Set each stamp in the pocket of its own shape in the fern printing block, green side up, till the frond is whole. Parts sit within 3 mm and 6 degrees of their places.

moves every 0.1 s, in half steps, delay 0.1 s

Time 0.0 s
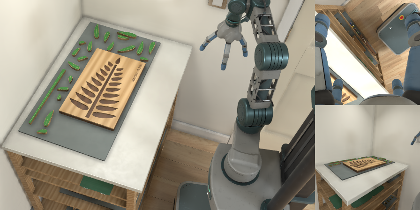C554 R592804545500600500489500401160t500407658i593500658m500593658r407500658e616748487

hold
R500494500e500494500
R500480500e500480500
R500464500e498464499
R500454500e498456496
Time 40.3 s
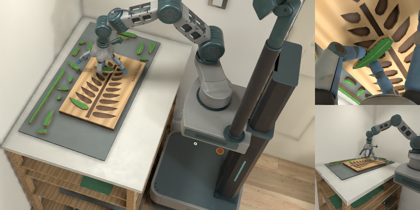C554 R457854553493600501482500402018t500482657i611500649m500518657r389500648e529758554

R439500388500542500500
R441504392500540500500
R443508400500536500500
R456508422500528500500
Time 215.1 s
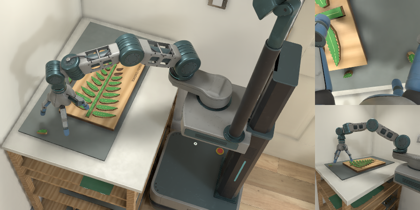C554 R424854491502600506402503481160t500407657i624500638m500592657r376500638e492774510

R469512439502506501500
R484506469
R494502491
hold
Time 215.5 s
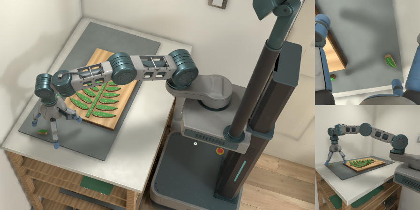C554 R418856480502600507401503485160t500407657i624500638m500592657r376500638e486784495

hold
R500512500
R500524500
R500538500e498524508
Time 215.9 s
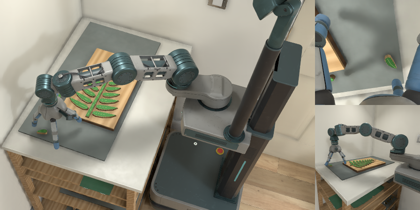C554 R418858480502600507401503485160t500407657i624500638m500592657r376500638e485785495

R499544497e498530508
R500538500
R502524501
R508512498
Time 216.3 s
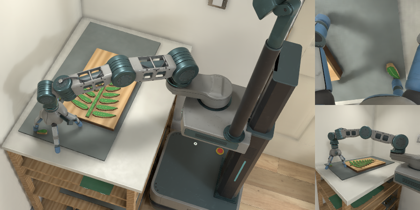C554 R418866480502600507401503485160t500407657i624500638m500592657r376500638e485789496

R516504493
R525500489
R530498485
R533498485500500500500
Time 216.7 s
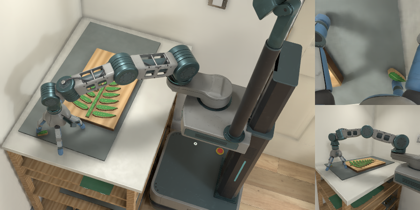C554 R423867478502600507401503485160t500407657i624500638m500592657r376500638e488786498

R533498485
R533500487
R532500486
R533500485
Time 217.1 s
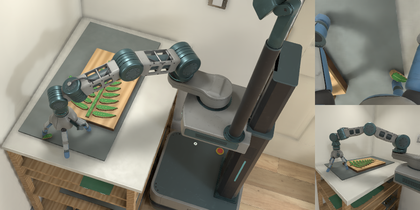C554 R429867475501600507401502485160t500407657i624500638m500592657r376500638e491783499

R533498485
R533500487
R532500486
R528500484
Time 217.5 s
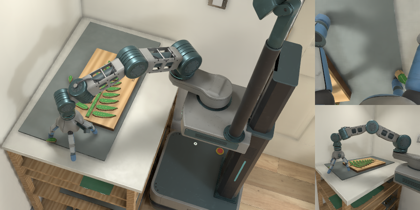C554 R436867472501600507401502485160t500407657i624500638m500592657r376500638e495779499

R523498488
R512498496
R500494500
R496484502
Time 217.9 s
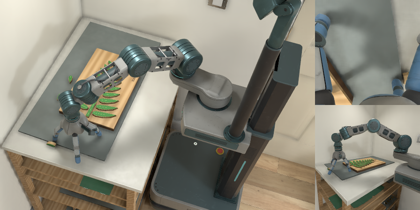C554 R440866470501600507401503485160t500407657i624500638m500592657r376500638e498777499

R499472502
R500460500e507490504
R497456501500498500500t500506500m500494500
R480468502498486499500t500512500m500488500
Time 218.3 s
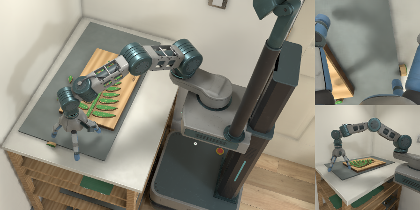C554 R439860470501600507401503484160t500408657i624500638m500592658r376500638e498775500

R460482501496472500500t500512500m500488500
R435492503494454499500t500511500m500489500
R424494503491444499500t500511500m500489500
R432500504493452500500t500511500m500489500
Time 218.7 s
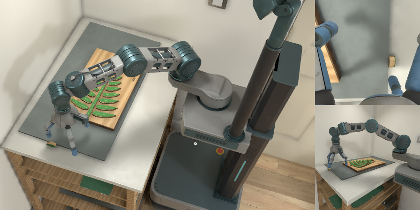C554 R429856470501600504408502460135t500423658i624500638m500577658r376500638e494777499

R452502502495466501500t500511500m500489500
R477502500496482502500t500511500m500489500
R493500500t500511500m500489500
Rt500511500m500489500
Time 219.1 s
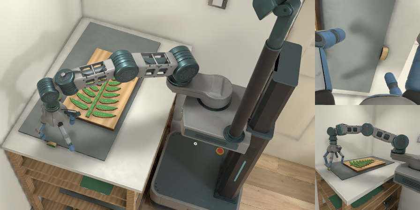C554 R421856471500600500419500441107t500438658i624500638m500564658r376500638e487784498

Rt500512500m500489500
Rt500512500m500488500
Rt500512500m500488500
Rt500513500m500488500
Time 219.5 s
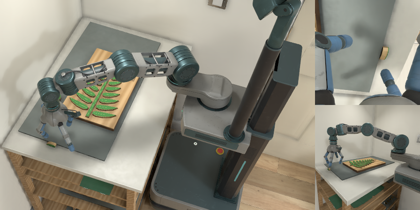C554 R421856471500600500419500441078t500453658i624500638m500550658r376500638e487783498

Rt500513500m500487500
Rt500513500m500487500
Rt500513500m500487500
Rt500511499m500487499
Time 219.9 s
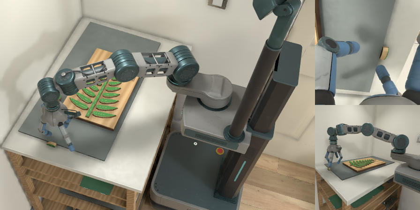C554 R421856471500600500419500441046t500470658i624500638m500535658r376500638e487783498

Rm500488499
Rt500504499m500494498r501500501
Rt500511495i497500502m500485493r503500503
R498500499500498500500t500501500i500500499m500497500r501500500
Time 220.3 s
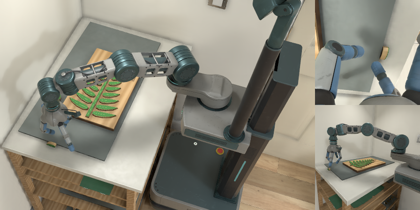C554 R421856471500600500419500441024t500480657i624500638m500523656r376500638e487783498

R495498492502486501500t500497502i501500499m500501502
R490496485501472503500t500493503m500506504
R485494475501456505500r499500499
R481496470503444507500
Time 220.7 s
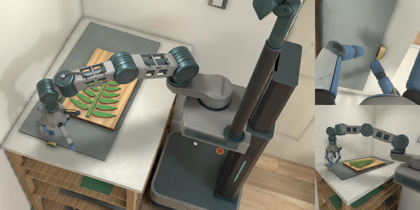C554 R419856468499600500428499431024t500478658i624500638m500521657r377500639e487784496

R480496467504440505500t500499500
R482498468506444506500m500501500
R485500475504456505500
R491502483502470504500
